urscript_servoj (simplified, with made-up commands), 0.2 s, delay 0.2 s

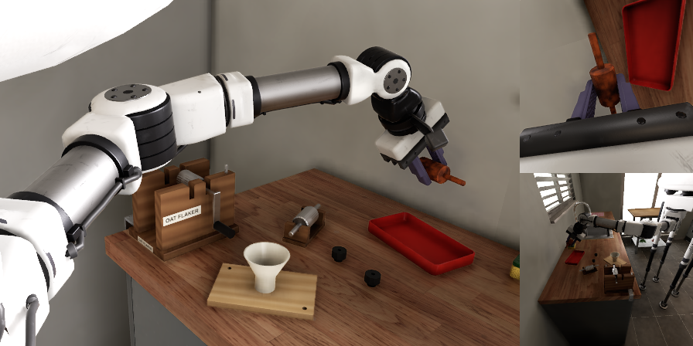R joints -14 98 86 65 90 58 80, 945 -307 957, 46 -45 -77, -57 52 -64, 31. Torso joints 549. Base. Camera 102 -248 1261, 89 26 -38, 30 -95 5
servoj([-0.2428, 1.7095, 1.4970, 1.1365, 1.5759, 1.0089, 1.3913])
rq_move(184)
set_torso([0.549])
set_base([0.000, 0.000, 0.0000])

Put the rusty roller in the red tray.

servoj([-0.2067, 1.7119, 1.5168, 1.0876, 1.5580, 1.0687, 1.4143])
rq_move(255)
set_base([0.000, 0.000, -0.0002])
